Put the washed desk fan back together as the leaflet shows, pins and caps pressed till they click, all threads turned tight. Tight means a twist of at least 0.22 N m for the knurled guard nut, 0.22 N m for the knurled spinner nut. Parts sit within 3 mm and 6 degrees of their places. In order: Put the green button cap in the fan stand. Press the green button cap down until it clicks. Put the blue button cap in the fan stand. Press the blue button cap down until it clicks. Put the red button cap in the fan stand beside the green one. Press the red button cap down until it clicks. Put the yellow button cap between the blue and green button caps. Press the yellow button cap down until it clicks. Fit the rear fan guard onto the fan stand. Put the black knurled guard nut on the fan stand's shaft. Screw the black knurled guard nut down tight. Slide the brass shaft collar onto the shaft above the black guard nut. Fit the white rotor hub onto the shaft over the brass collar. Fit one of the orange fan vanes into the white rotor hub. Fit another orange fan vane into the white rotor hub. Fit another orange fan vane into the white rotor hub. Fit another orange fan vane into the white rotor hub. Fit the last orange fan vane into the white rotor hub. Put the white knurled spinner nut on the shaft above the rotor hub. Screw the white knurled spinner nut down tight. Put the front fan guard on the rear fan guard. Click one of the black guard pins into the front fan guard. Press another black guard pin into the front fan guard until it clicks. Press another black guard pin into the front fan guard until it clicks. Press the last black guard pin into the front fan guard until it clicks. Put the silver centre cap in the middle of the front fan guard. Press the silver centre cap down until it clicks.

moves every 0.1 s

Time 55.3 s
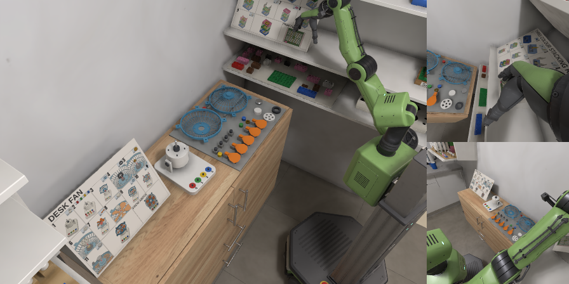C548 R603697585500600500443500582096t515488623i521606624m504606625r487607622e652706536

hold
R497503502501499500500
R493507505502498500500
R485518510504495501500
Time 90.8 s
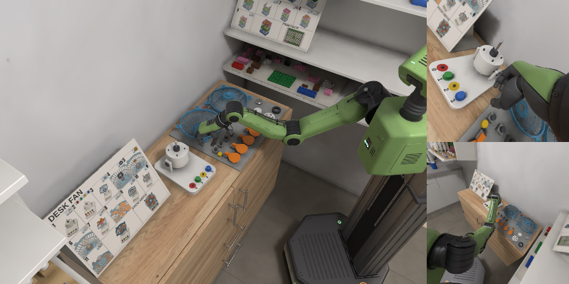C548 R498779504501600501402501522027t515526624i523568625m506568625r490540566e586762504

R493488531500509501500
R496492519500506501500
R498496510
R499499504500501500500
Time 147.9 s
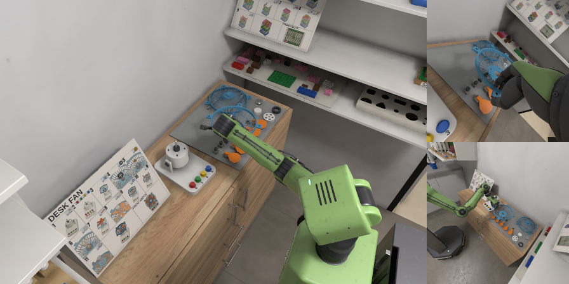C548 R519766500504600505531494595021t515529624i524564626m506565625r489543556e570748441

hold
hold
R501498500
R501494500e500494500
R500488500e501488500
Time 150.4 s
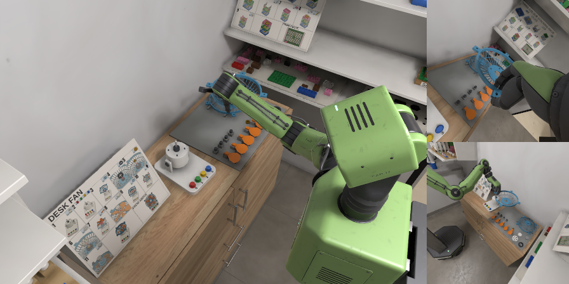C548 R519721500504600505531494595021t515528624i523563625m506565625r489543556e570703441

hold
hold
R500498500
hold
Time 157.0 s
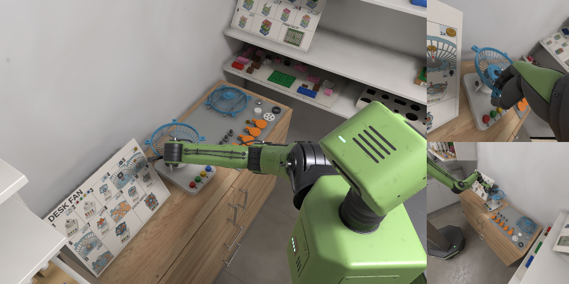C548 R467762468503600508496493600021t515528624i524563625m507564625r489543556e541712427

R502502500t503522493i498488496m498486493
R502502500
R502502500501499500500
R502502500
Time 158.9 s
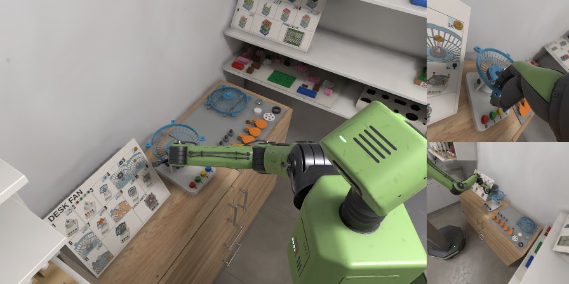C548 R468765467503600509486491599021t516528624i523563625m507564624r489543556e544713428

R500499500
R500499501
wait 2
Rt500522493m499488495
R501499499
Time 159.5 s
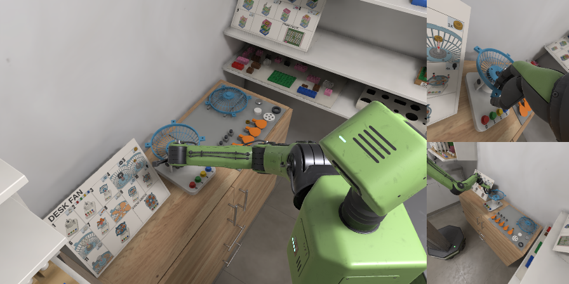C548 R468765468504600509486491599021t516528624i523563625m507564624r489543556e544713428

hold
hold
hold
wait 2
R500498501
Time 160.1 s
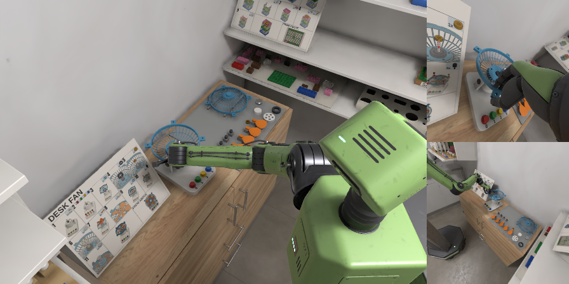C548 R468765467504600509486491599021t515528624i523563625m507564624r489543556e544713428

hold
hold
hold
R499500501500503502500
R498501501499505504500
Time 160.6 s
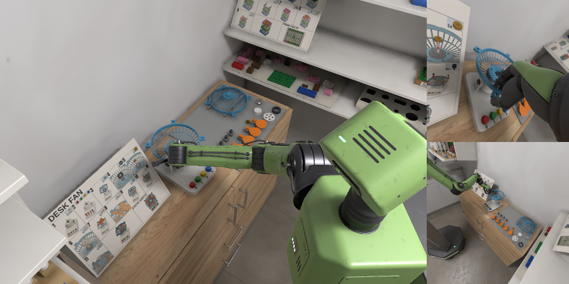C548 R468765468503600509488491599021t515528624i523563625m507564624r489543556e544712428

R499502501500504503500
R500502501500501501500
R501503501
R502503501
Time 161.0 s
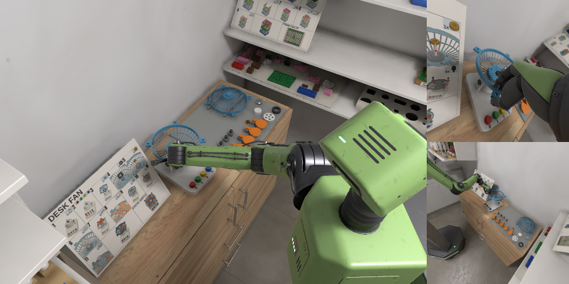C548 R468766468501600508492492599021t515528624i523563625m507564624r489543556e543713427

R502503501501499500500
R502502501501498500500
R501503501i499489497m499489496
R501503501500499500500
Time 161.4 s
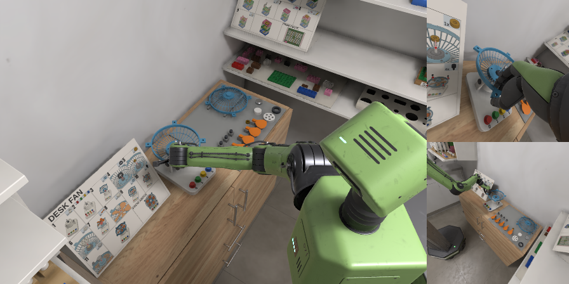C548 R468767468500600508490492599021t515527624i523562625m507563624r489543556e544713427

R501503501
R501503501
hold
hold
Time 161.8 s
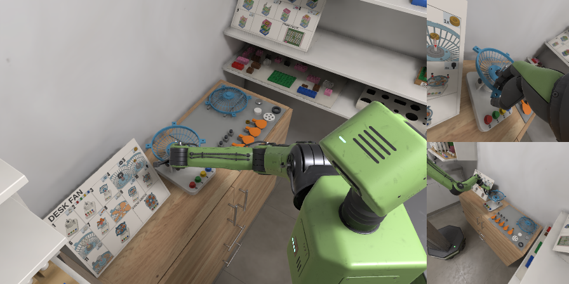C548 R468768468500600508490492599021t515527624i523562625m507563625r489543556e545713427

Rt500512497i499495498m499495498
Rt500499500i500499500m500499500
Rt500498500i500501500m500501500
Rt500498500i500503500m500503500
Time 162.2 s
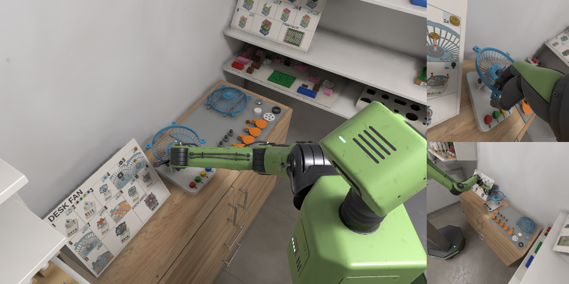C548 R468768468500600508490492599023t515525625i523563626m507563625r489543556e545713427

Rt500497500i500504500m500504500
R500500500t500495500i500509500m500507500r500499502
Rt500497500m500506500r500499505
Rt500499500i500505500
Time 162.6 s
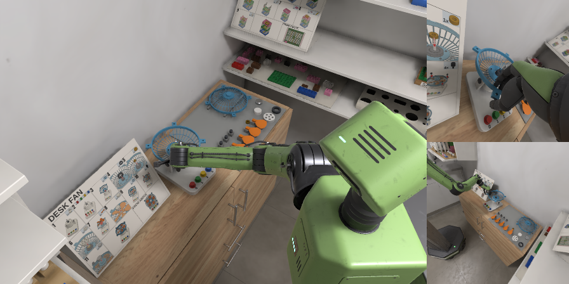C548 R469768468500600508490492599035t515520624i523571626m507570625r489542558e545713427

Rr501499506
Rr501499505
R500496500500502500500r500499504
R500489499500506500500
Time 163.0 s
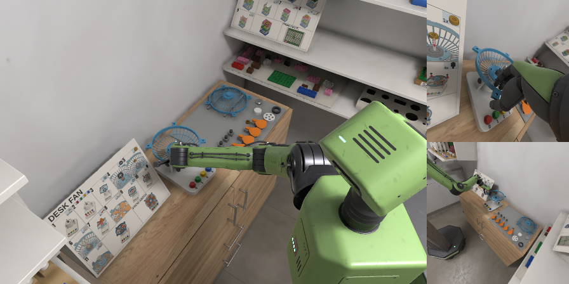C548 R469768468500600508490492599037t515521624i523573626m507572625r490541565e545713427

R501482497500510500500r500500501
R505478493501512501500r500500501
R513481482502506502500
R525489468503495503500
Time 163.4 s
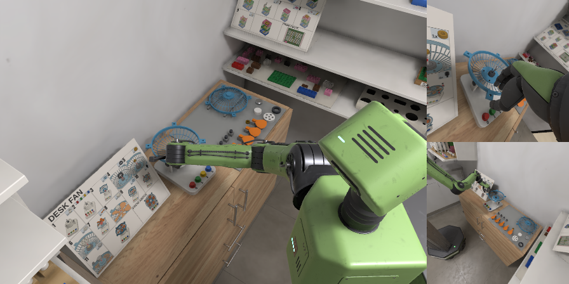C548 R471760464500600510503490599037t515521624i523573626m507572625r490540566e545712429

R533496455503484504500
R535501447500477504500
R533503443497475504500
R531503442494476503500
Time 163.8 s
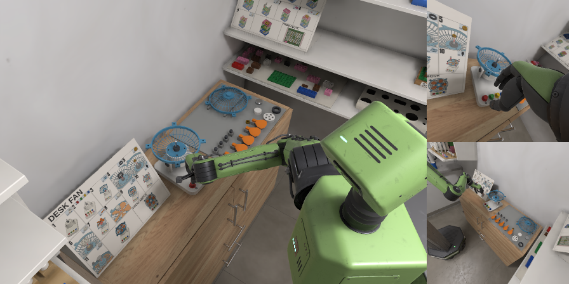C548 R485759444491599509476489596037t515521624i523573626m507572625r490540566e568708433

R529501445493479502500
R529499449492482501500
R524498458493486500500
R517498471494491500500
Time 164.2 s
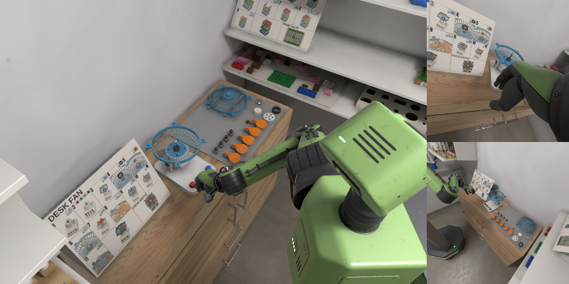C548 R495758425488599498453496588037t515521624i523573626m507572625r490540566e581701435

R509500483496495500500
R504501492
hold
hold
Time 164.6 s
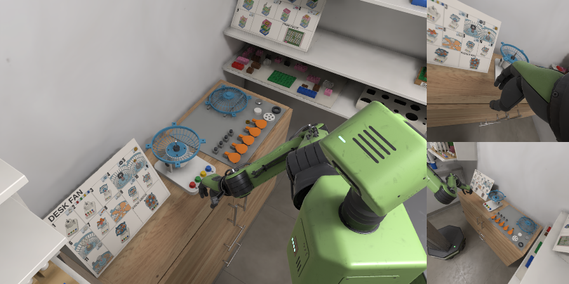C548 R498757419488599493448500585037t515521624i523573626m507572625r490540566e583700435

hold
hold
hold
R499501500
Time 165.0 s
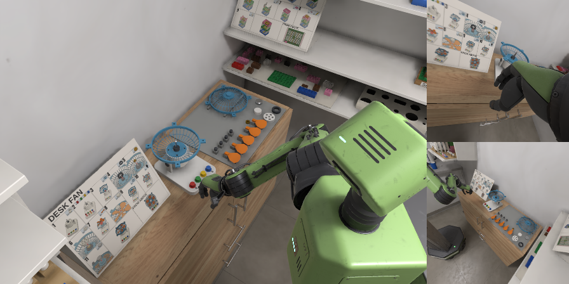C548 R498758419488599493448500585037t515521624i523573626m507572625r490540566e583700435

hold
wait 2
Ri500501500m499500500
Rt500493501i499510501m499492496
Rt500481501i496522501m498478479
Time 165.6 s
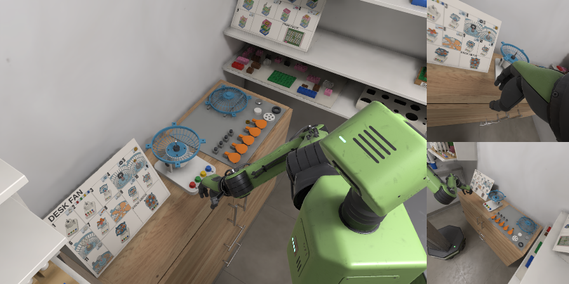C548 R498758419488599493448500585041t515517625i523579626m506567622r490540566e583701435

Rt501472499i495528499m500472459
Rt501474498i494522497m501481460
Ri495512497
Rm500500488
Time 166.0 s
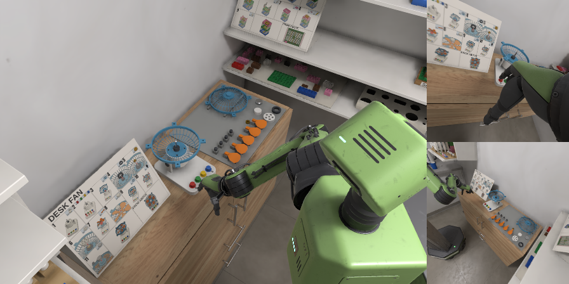C548 R498758419488599493448500585070t515489623i516605624m506543579r490540566e583700435

hold
hold
B500500503
B500500512
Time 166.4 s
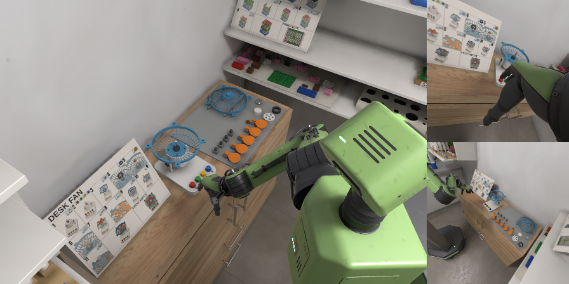C548 R498758418488599493447500585072t515488623i515606624m506543575r490540566e583700435

B499500526
R499500499 B499500540
B499500551
B499500561
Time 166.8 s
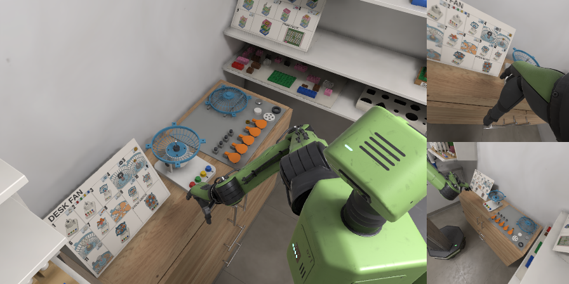C548 R488758408489599491437500578072t515488623i515606624m506543575r490540566e572701435

R499500499 B499500568
B498500574
B498500577
R500499499 B498500578
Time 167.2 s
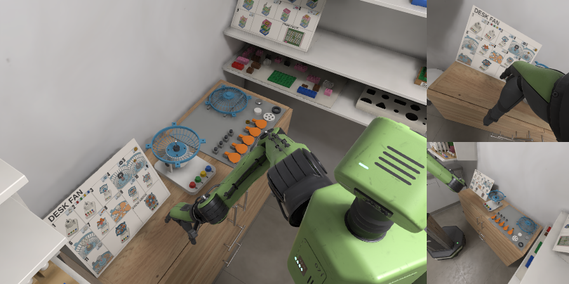C548 R473758387492599489422500563072t516488623i515606624m506543575r490540566e551701432

B499500575
B499500571
R500500500 B499500564
B499500555
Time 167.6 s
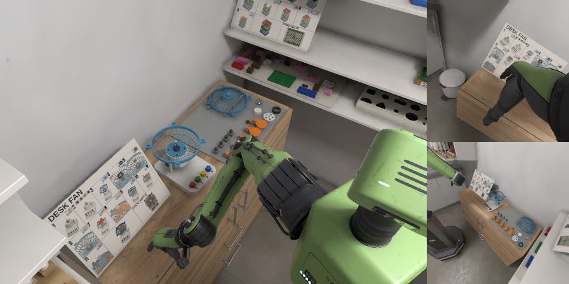C548 R465758367494599488412500547072t516488623i515606624m506543575r490540566e530701424

B499500544
R501500501 B499500532
B499500519
B499500508
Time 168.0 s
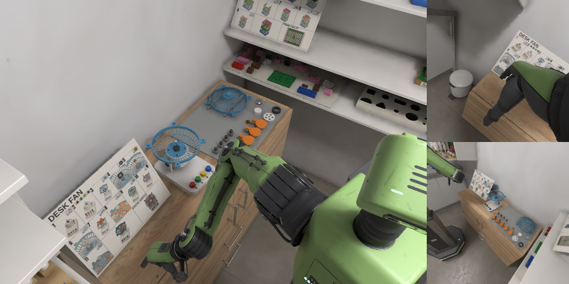C548 R462758356495599487407500538072t516488623i515606624m506543575r490540566e521701419

R500500501 B496500507
B490500514
R501499501 B483500526
R502499500 B477499536
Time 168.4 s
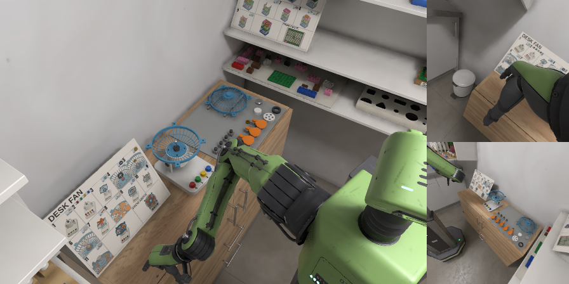C548 R464758353496599487406500533072t516488623i515606624m506543575r490540566e520700420

B472499545
B467498553
B462498560
B457497566
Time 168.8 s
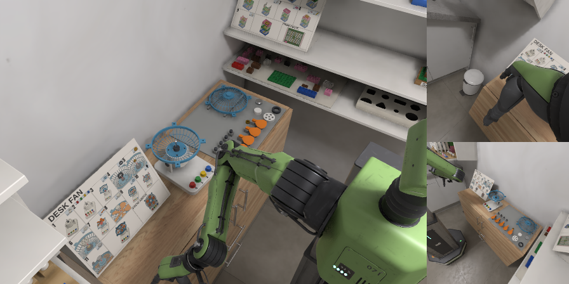C548 R471758345498599486402500520072t516488623i515606624m506543575r490540566e518701419

R501499500 B454497571
B451497577
B449496580
B448496582
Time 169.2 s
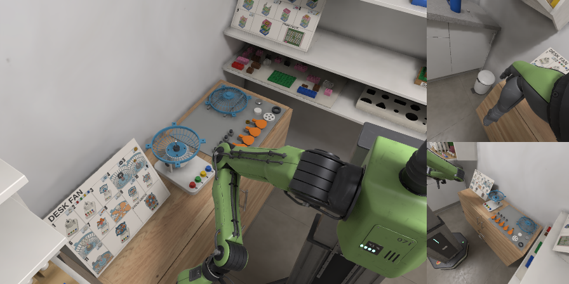C548 R488758334501599486400500494072t516488623i515606624m506543575r490540566e515701417

B447496583
B447496581
B448496582
B449496580
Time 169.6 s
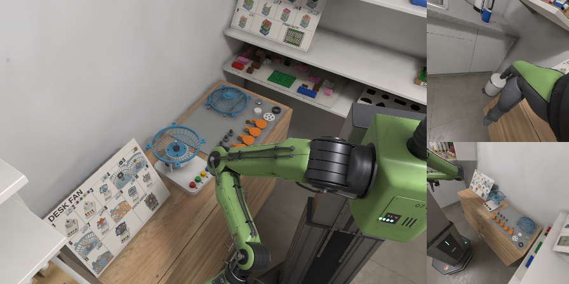C548 R506757328504599487405500470072t516488623i515606624m506543575r490540566e511701415

B452496575
R499501499 B454496571
B458497565
B461497558
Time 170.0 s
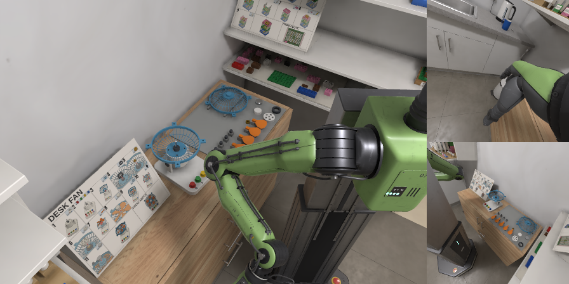C548 R521758326507599488413500451072t516488623i515606624m506543575r490540566e509701412

R500500500 B466498551
B472498544
B478498535
B483499526
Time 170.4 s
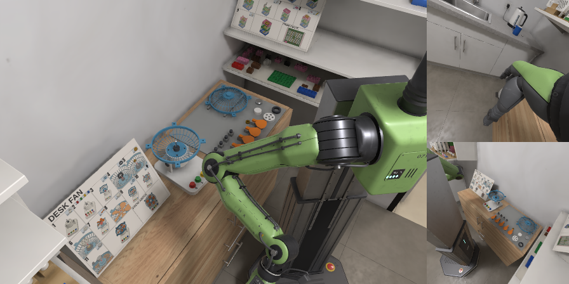C548 R531758327508599489419500441072t516488623i515606624m506543575r490540566e508701410

R499501499 B489499516
R499500501
B499499501
B500499496
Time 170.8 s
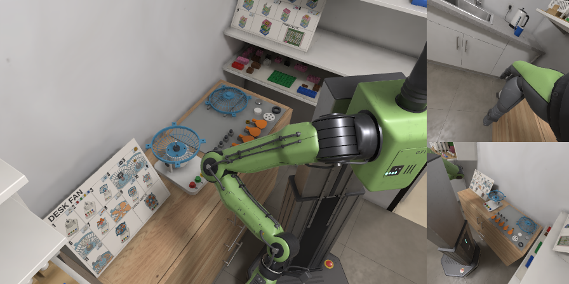C548 R531758328508599489420500440072t516488623i515606624m506543575r490540566e507700411

B500499490
B501499484
B500499479
B500499474
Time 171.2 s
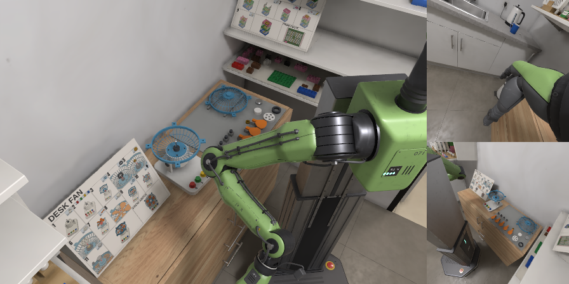C548 R527758332508599489417500444072t516488623i515606624m506543575r490540566e507700415

B500499469
B500499463
B500499459
R499500501 B500499454
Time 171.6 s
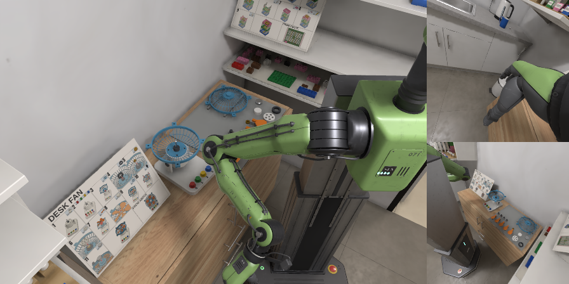C548 R519758342507599488411500453072t516488623i515606624m506543575r490540566e508700426

B500499451
B499499446
B499499442
B499499437
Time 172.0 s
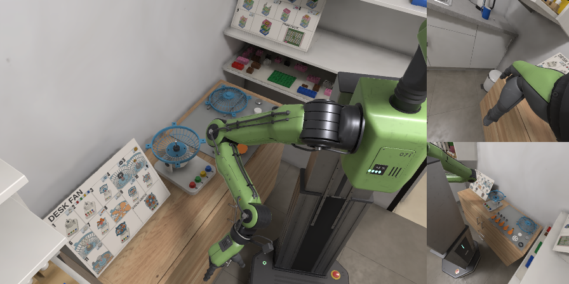C548 R508758358504599487405500468072t516488623i515606624m506543575r490540566e510700442

B500499434
B500499431
B500499429
B499499425
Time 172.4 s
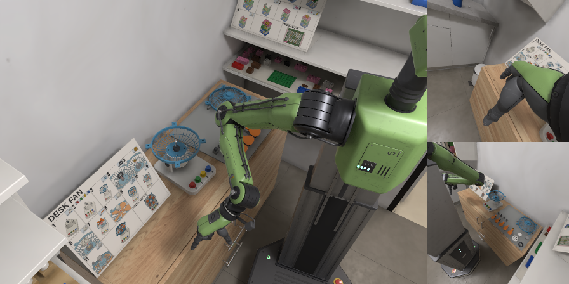C548 R500758378502599486401500486072t516488623i515606624m506543575r490540566e518700462

B499499422
B499499420
B499499417
B499499416
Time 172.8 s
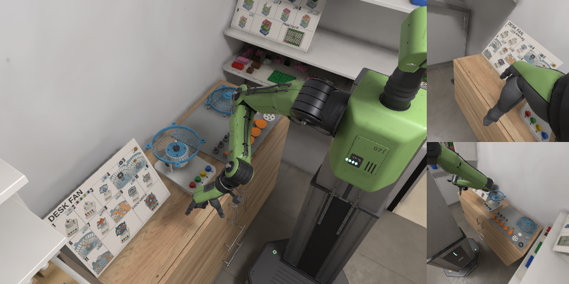C548 R495758409498599486401500512072t516488623i515606624m506543575r490540566e533700483

B499498415
B499498413
B499498412
R501500501 B499498411
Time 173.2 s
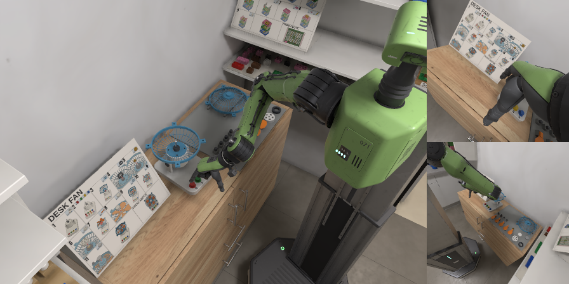C548 R498758439495599487407500537072t516488623i515606624m506543575r490540566e553700501

B499498411
R500499500 B499498410
B499498410
B499498411
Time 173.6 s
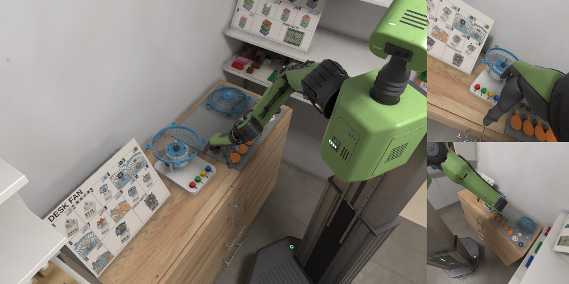C548 R509758468492599489420500560072t516488623i515606624m506543575r490540566e578699514

B499498412
B499498413
B499498414
B499498416
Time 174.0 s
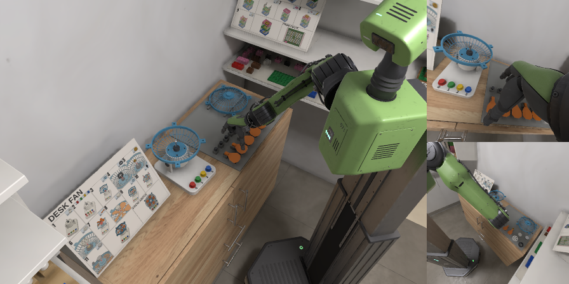C548 R526758493489599491438500579072t516488623i515606624m506543575r490540566e605699519

B499498418
B499498420
B499498423
B499497426
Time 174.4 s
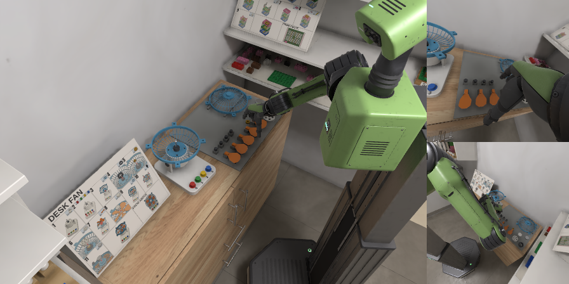C548 R544758509487599494456500590072t516488623i515606624m506543575r490540566e630699518

B499497429
B498497431
B498497436
B498497438
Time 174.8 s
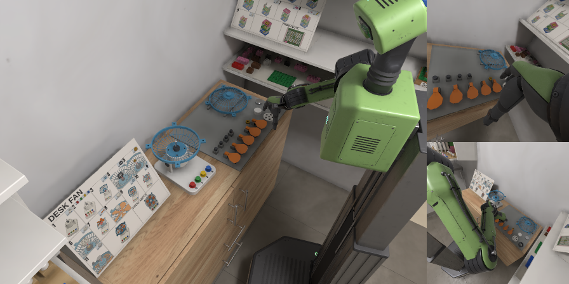C548 R567758522486599497477500597072t516488623i515606624m506543575r490540566e650699512

B498497441
R499500500 B497497446
B497497450
B498497453
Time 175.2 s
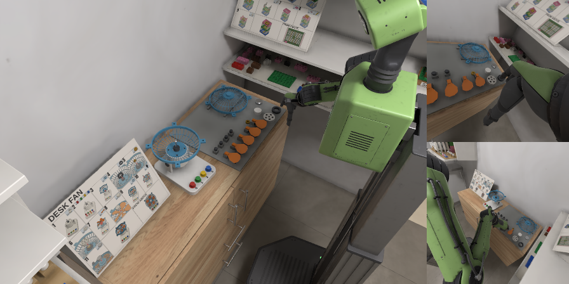C548 R585758528486599499492500600072t516488623i515606624m506543575r490540566e666700505

B498497458
R499500500 B498497464
B499496469
B499496473
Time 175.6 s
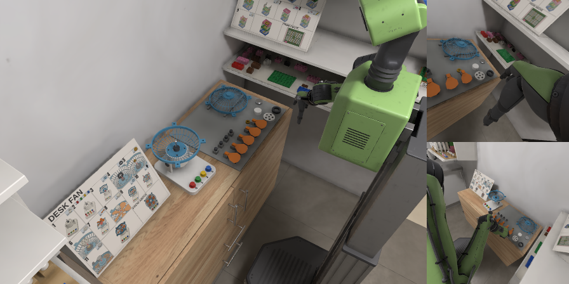C548 R596758530486599500502500600072t516488623i515606624m506543575r490540566e676700498

B499496479
B499496484
R499500499 B500496488
B499496494
